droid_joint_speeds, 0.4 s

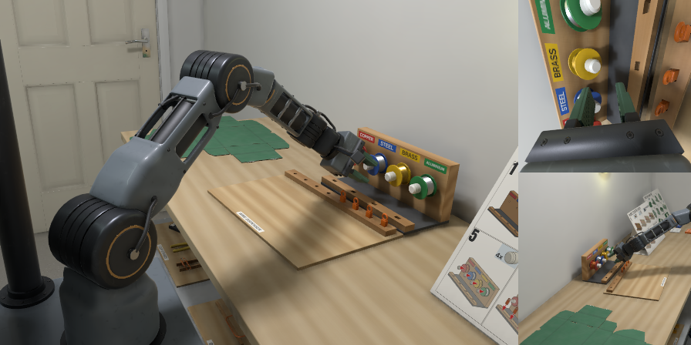R joints -28 46 76 -72 35 -15, 695 223 898, 78 -20 -59, -62 -22 -75, 36. Torso joints 402. Base. Camera -4 -639 1314, 40 84 -37, 90 -43 2

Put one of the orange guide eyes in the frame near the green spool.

[0.11, -0.13, 0.11, 0.43, -0.22, -1.13, 0.61, 0.000, 0.000, 0.000, 0.000]
